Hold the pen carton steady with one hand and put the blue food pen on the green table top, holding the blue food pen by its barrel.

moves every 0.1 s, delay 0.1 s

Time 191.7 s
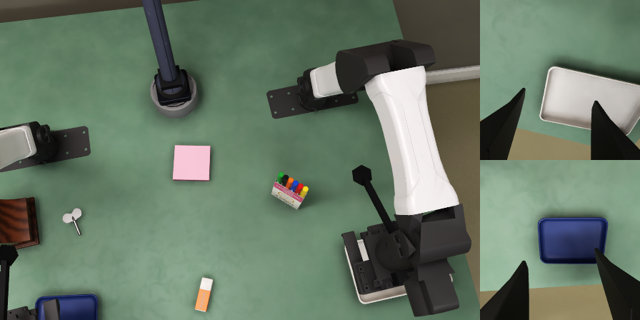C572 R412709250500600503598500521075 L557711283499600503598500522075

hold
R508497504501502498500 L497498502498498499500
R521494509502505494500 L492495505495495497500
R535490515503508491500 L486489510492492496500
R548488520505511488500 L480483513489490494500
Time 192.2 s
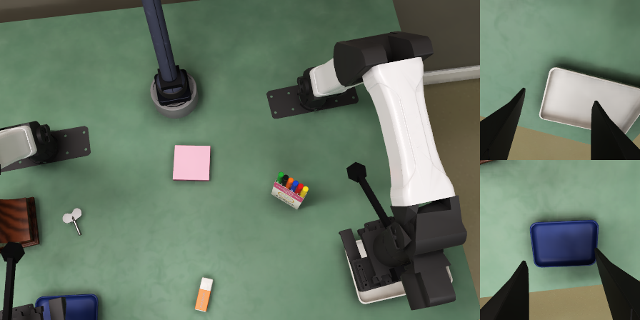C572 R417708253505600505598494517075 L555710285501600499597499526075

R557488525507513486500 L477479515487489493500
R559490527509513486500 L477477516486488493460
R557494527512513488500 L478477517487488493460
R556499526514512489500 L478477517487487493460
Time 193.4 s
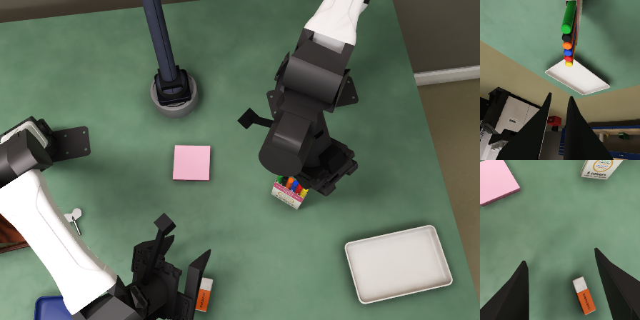C572 R482709281549576543585468459075 L530688302539582457573502569020

R551508523521505500500 L489507512489488493500
R550508524521504501500 L492509508491491495500
R548507525522504502500 L496507505494494496500
R546507524522503503500 L499504503
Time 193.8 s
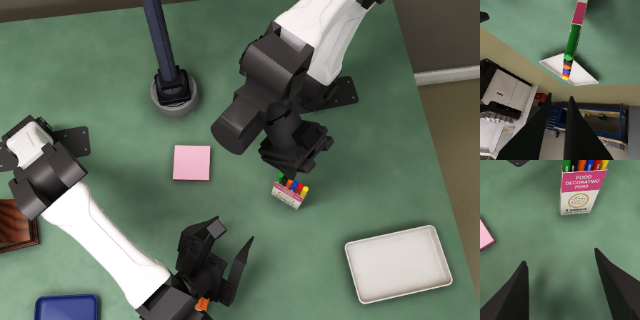C572 R501712290553561558582481446075 L526690305551572452563507577020

R540505521519501504500
R531504517515500504500
R520503511510500503500
R509502506
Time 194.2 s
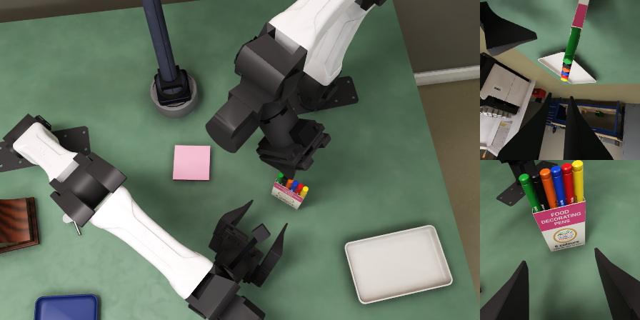C572 R515713297552549570581497441075 L526691305552571452562508578020

hold
hold
R501502502 L501502501
R504504506502501499500 L503505500500497499500
R508506510502502498500 L505508498499494499500
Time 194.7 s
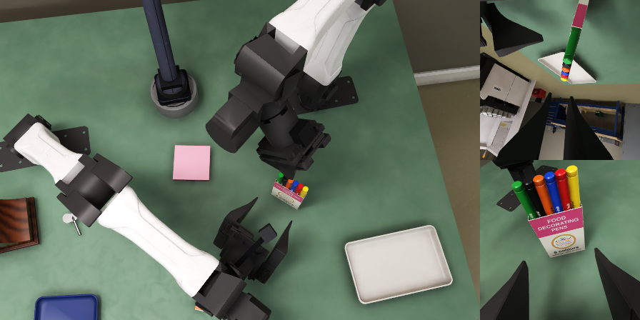C572 R517713298552548571581499441075 L526691306552571452562508578020

R510506515502502498500 L506511497499493499500
R512502517 L506512496499493499500
R511497516 L504513497
R511495515500500498500 L502513498
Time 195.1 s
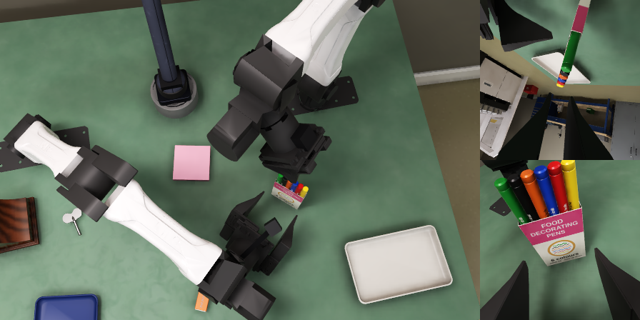C572 R521717302554546571579499439075 L527694305557569456555508583020

R509495512 L501511500
R507496511 L501508500
R504497508 L501506500
R503498505 L501504500
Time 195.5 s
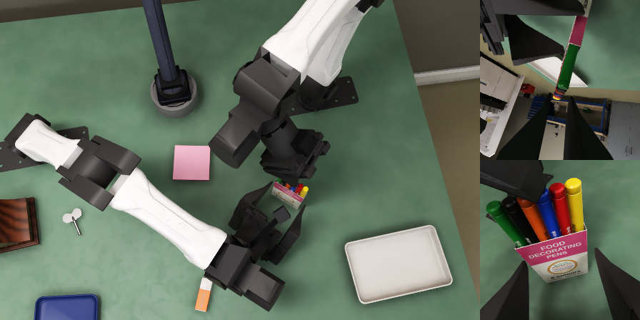C572 R524716307555545570579498439075 L528699304557569456554508584020

hold
R501497502
hold
R500497501500500500497
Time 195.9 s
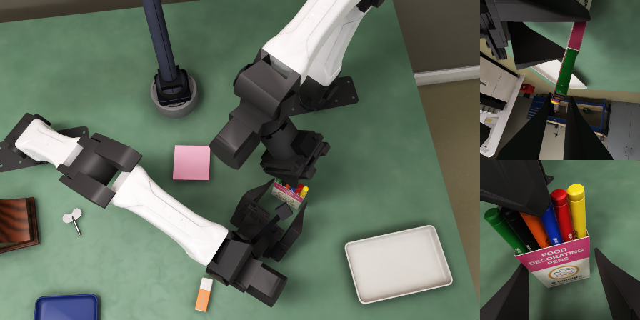C572 R525716308555545571579498439075 L528700304557569456554508584020

hold
R501498502500500499497
hold
R500497501500500500497
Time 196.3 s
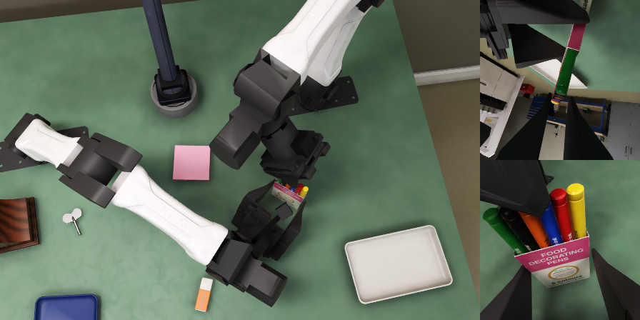C572 R525716308555544570579498439069 L528700304557569456554508584020

hold
R500496501499500499497
hold
R501496501499499499497
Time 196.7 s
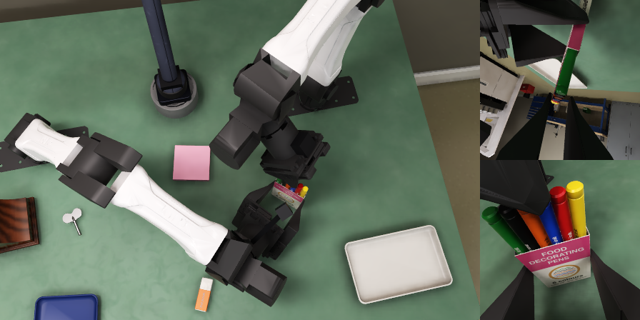C572 R525717308555545570579499439064 L528700304557569456554508584020

hold
R501496500500500499500
hold
hold
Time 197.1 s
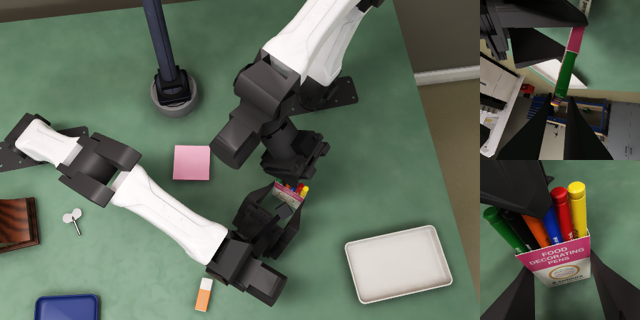C572 R525716308555545570579499439063 L528700304557569456554508584020

hold
R501497501 L501499498501499499500
L502499497502498498497
L501499497502498498500
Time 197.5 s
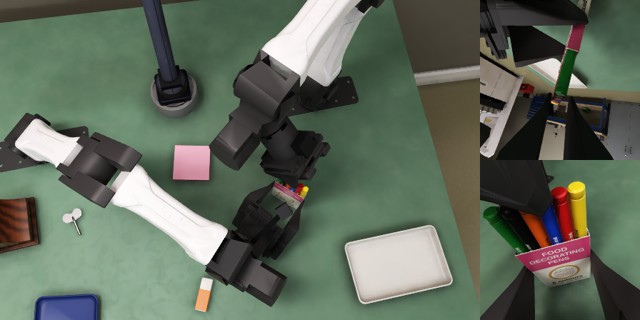C572 R525716308555545570579499439063 L528700304558569458554507584020

L500499498501499499497
L500499499500500500497
L500499499499500500497
L500499499499500500497
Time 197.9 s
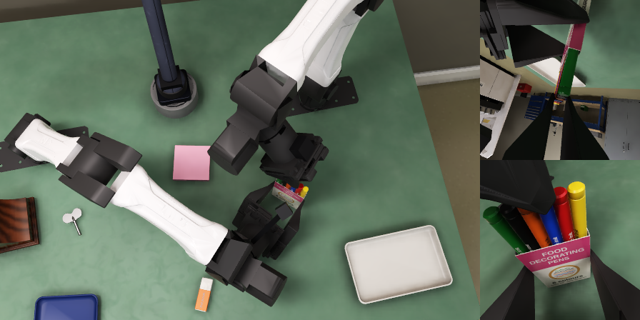C572 R525716308555545570579499439063 L528699304559569459553505585012

L501499499500499500497
hold
L500500499500500500497
hold
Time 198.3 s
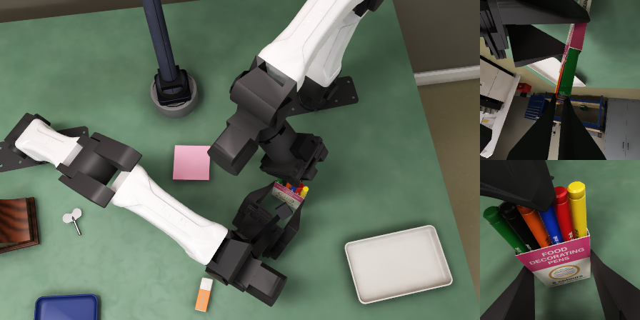C572 R525716308555545570579499439063 L528699304560569459553504585009

hold
hold
L500496499
L500492499
L500488499
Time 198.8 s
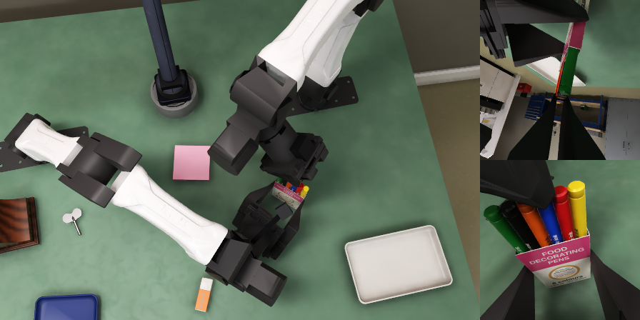C572 R525716308555545570579499439063 L528699304560569460553504585009

L499488498
L499492498
hold
L499498497
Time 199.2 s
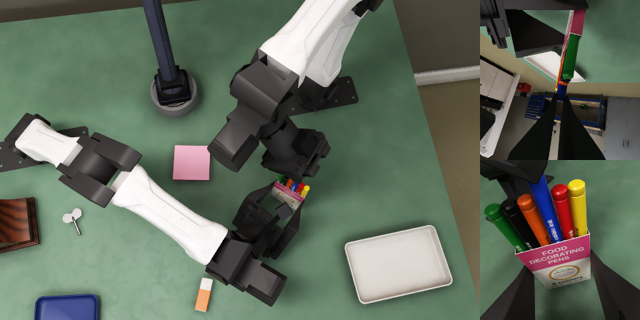C572 R525716308555545570579499439063 L528695304560569460553503585009

hold
L498497497498501501500
L498488496498506501500
L498478494498512501500
L497470494498517501500
L497466495497519501500
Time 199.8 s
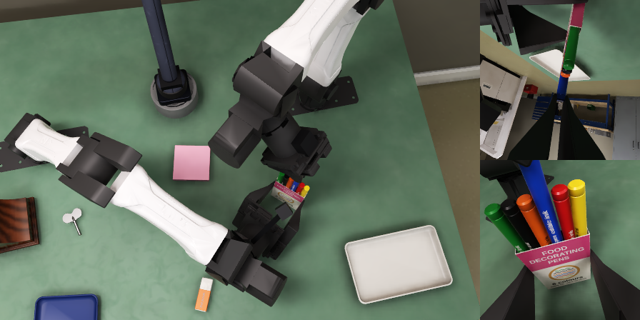C572 R525716308555545570579499439063 L529692304557569456560502580009

L497465496497519502500
L497465496497519502500
L496466495497519502500
L497467495497519503500
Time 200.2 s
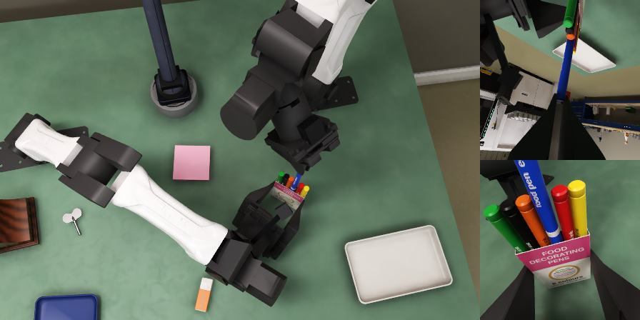C572 R525716308555545570579499439063 L529680304544570443578502562009

L507475504500512504500
L518484513503506505500
L526500518509502507500
L528512515514501508500
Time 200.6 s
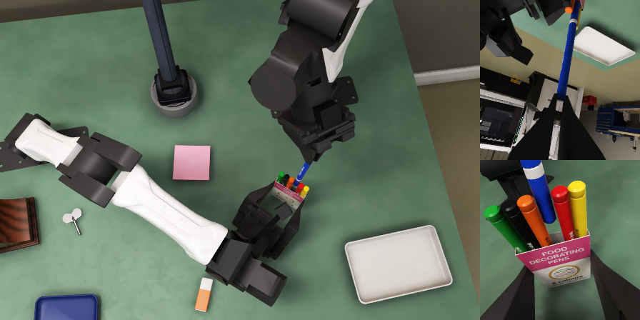C572 R525716308555545570579499439063 L532672306531573439588503548009

L527522510517501509500
L525528507518501509500
L523531504517502509500
L521532501517502509500
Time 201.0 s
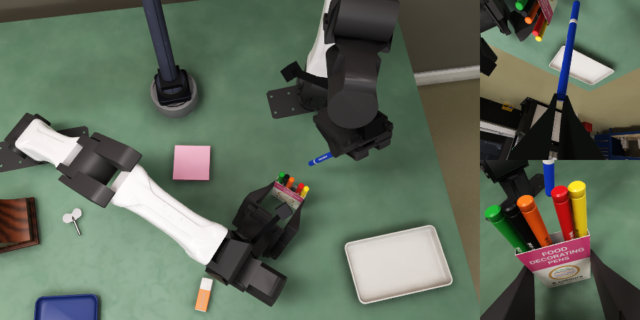C572 R525716308555545570579499439063 L542679311522587457587502549009

L519533499517502510500
L518535498518501510500
L517537498518501509500
L515537498517501508500
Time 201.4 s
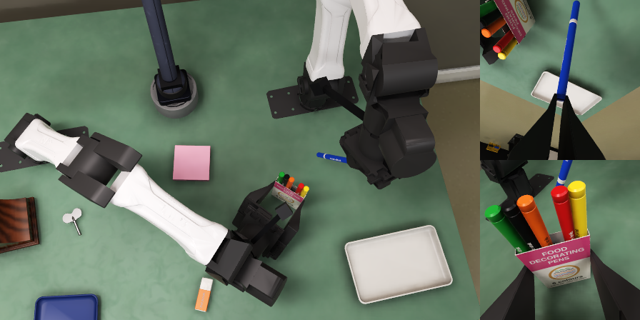C572 R525716308555545570579499439063 L550692312510597479588501548009

L513537499517501509500
L510539500518501509500
L506540500515501507500
L502540501511501505500
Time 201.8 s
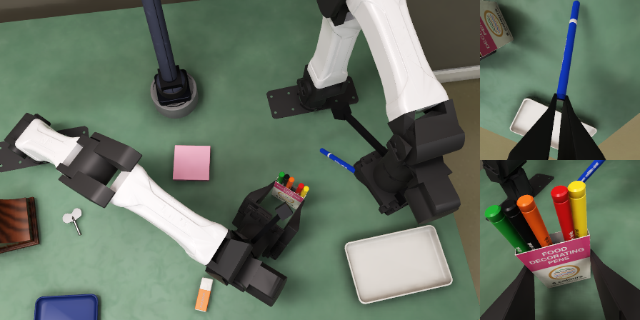C572 R525716308555545570579499439063 L555706311498600503588500547009

L500538501507501503500
L500539501503500502500
L500539502
L499538503
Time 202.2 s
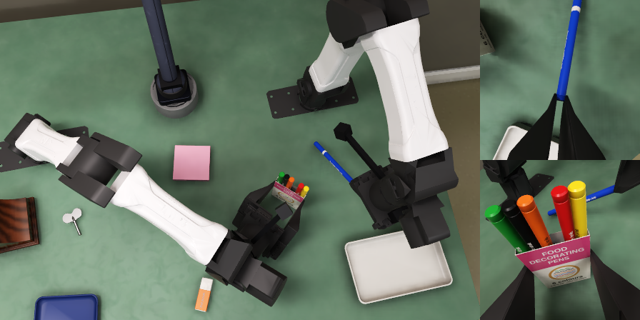C572 R525716308555545570579499439063 L556721311494599513589499546009

L499531501
L499524500
L500517500
L501513501
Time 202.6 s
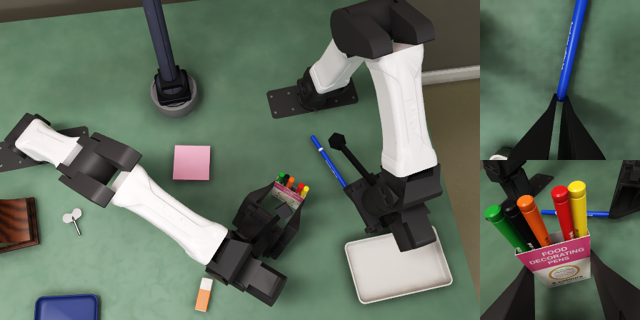C572 R525716308555545570579499439063 L555732311494599513589500546009

L500508501
hold
hold
R501497501500500499512 L500507502501500500521
hold
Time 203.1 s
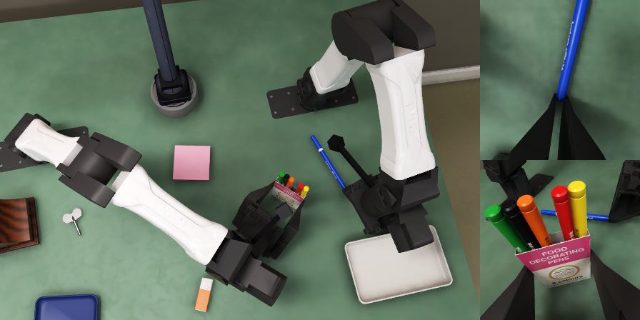C572 R525716308555545570579499439063 L556734311494599513588500547009

R500497501
hold
R498497498 L504503504
R494496492 L505496504
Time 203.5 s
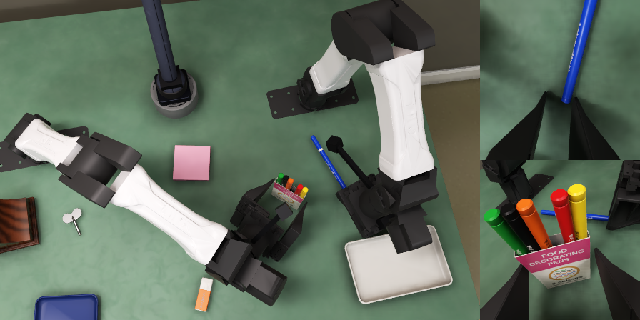C572 R525716308555545570579499439075 L554734310492599512588502547030

R489495485 L505484503
R484495475 L503471501
R481495470 L503464498
R480495471 L504464498
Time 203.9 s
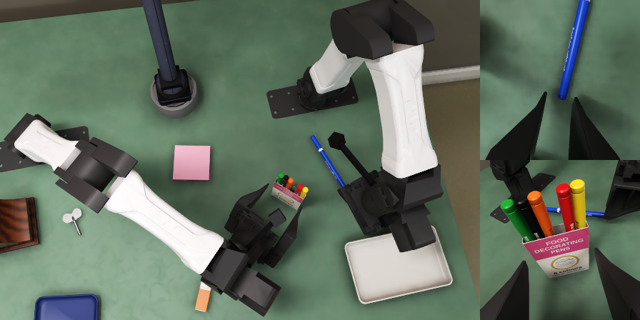C572 R521715303555545570579498439075 L554729312492599514588500547030

R483495477 L504470499
R487495483 L502477500
R492497488 L501485501
R496499493500500500500 L502492501
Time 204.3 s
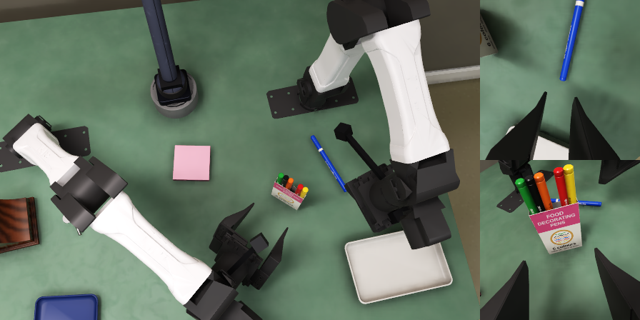C572 R514713293555545570579498439075 L555717311493599514588500547030

R499500497
hold
hold
hold
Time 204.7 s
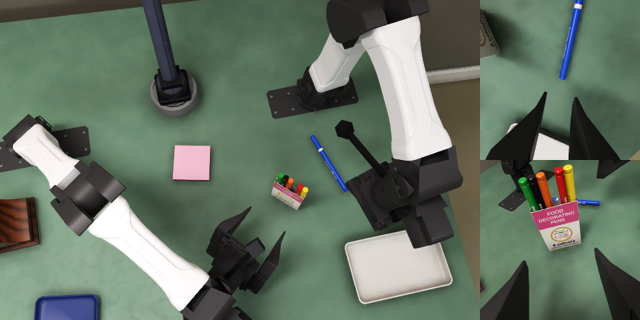C572 R513712292555545570579498439075 L555716311493599514588500547030

hold
hold
hold
hold
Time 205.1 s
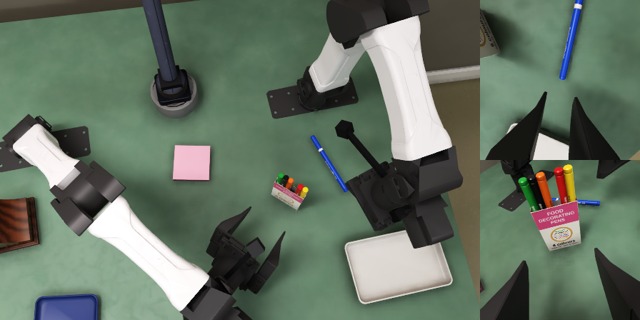C572 R513712292555545570579498439075 L555716311493599514588500547030

hold
hold
hold
hold
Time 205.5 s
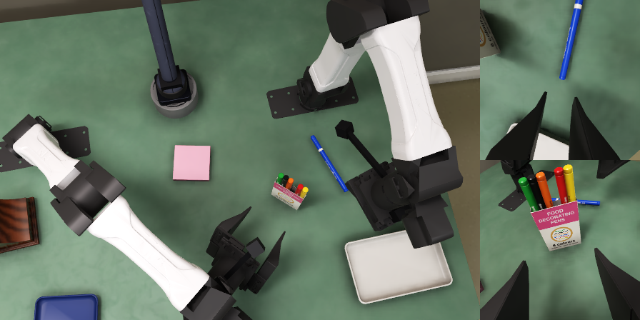C572 R513712292555545570579498439075 L555716311493599514588500547030

done
